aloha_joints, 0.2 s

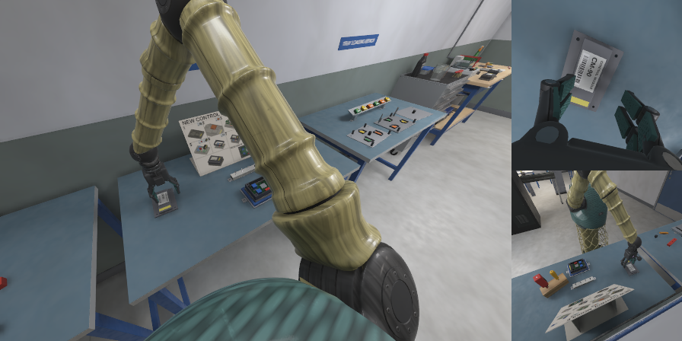R joints 131 5 17 101 -29 -36 40, 756 -115 919, 0 0 -100, -15 -99 0, 78. Torso joints 659. Base. Head -43 42. Camera 112 -57 1514, 54 -51 -67, -68 -73 0
[2.289, 0.094, 0.299, 1.759, -0.510, -0.621, 0.703, 0.70, 0.659, 0.000, 0.000, 0.000, -0.751, 0.734]

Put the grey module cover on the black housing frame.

[2.274, 0.060, 0.298, 1.721, -0.461, -0.622, 0.757, 0.70, 0.659, 0.000, 0.000, 0.000, -0.749, 0.734]
